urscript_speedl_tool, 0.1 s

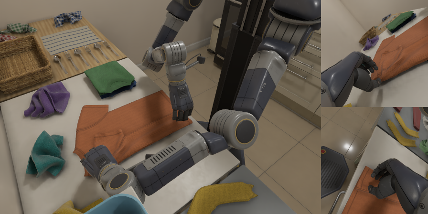R 74 582 553, -13 95 27, 40 30 -87, 23, tips 15 28 124, 21 66 125, 4 66 125, -13 67 121, -28 69 109. L -181 590 334, -24 92 30, 59 38 -71, 25, tips 15 -27 124, 21 -67 126, 4 -66 125, -13 -67 122, -27 -69 109. Base. Camera 1415, 0 71 70, 100 0 0

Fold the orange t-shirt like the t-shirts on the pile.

speedl(in_tool([-0.034, -0.097, -0.065, -0.20, 0.02, 0.00]), a=5) # right
rq_move(193) # right
set_thumb([0.000, 0.000, 0.000]) # right
set_index([0.000, 0.000, 0.000]) # right
set_middle([0.000, 0.000, 0.000]) # right
set_ring([0.000, 0.000, 0.000]) # right
set_little([0.000, 0.000, 0.000]) # right
speedl(in_tool([0.021, -0.043, -0.105, -0.21, 0.03, -0.01]), a=5) # left
rq_move(189) # left
set_thumb([0.000, 0.000, 0.000]) # left
set_index([0.000, 0.000, 0.000]) # left
set_middle([0.000, 0.000, 0.000]) # left
set_ring([0.000, 0.000, 0.000]) # left
set_little([0.000, 0.000, 0.000]) # left
set_base([0.000, 0.000, 0.00])
